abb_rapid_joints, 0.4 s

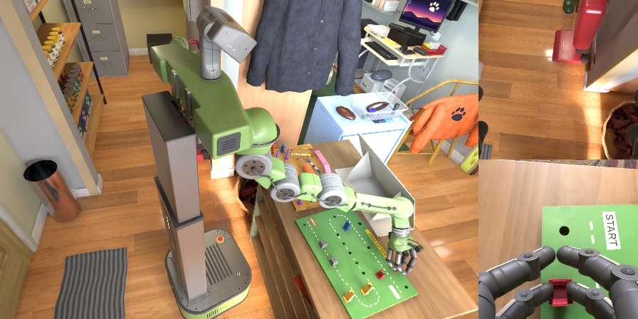R joints 28 44 23 13 120 84 -35, 567 -614 57, -9 -57 -81, -99 15 1, 0, tips 18 -9 146, 18 7 146, -18 14 146, -18 -12 146. L joints 84 -15 88 65 129 139 -146, 138 678 314, 8 49 -87, 99 -17 0, 126, tips 18 74 147, 18 -74 147, -18 -74 147, -18 74 147. Torso joints 740. Base. Camera -280 -704 1093, 38 61 -70, 88 -47 6
T_ROB_R: MoveAbsJ [28.2,43.6,23.2,13.1,120.2,84.0,-35.0], vmax, fine, tool0;
T_ROB_R: g_MoveTo 0.3;
T_ROB_R: Set_thumb [18.4,-9.5,145.7];
T_ROB_R: Set_index [18.4,6.8,145.7];
T_ROB_R: Set_middle [-18.4,13.7,146.0];
T_ROB_R: Set_ring [-18.4,-11.8,146.0];
T_ROB_L: MoveAbsJ [84.3,-14.6,87.7,65.1,128.9,139.1,-146.3], vmax, fine, tool0;
T_ROB_L: g_MoveTo 126.1;
T_ROB_L: Set_thumb [18.4,74.0,146.6];
T_ROB_L: Set_index [18.4,-74.1,146.5];
T_ROB_L: Set_middle [-18.4,-74.1,146.5];
T_ROB_L: Set_ring [-18.4,74.1,146.5];
Set_torso [740.0];
Set_base [0.0,0.0,0.0];

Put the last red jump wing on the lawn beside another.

T_ROB_R: MoveAbsJ [28.2,43.3,23.4,13.2,120.3,84.0,-34.9], vmax, fine, tool0;
T_ROB_R: g_MoveTo 17.6;
T_ROB_R: Set_thumb [18.4,-17.1,147.0];
T_ROB_R: Set_index [18.4,16.4,147.0];
T_ROB_R: Set_middle [-18.4,17.7,147.0];
T_ROB_R: Set_ring [-18.4,-16.9,147.0];
T_ROB_L: MoveAbsJ [84.4,-14.5,87.7,65.1,128.9,139.2,-146.4], vmax, fine, tool0;
Set_base [0.1,0.0,0.0];
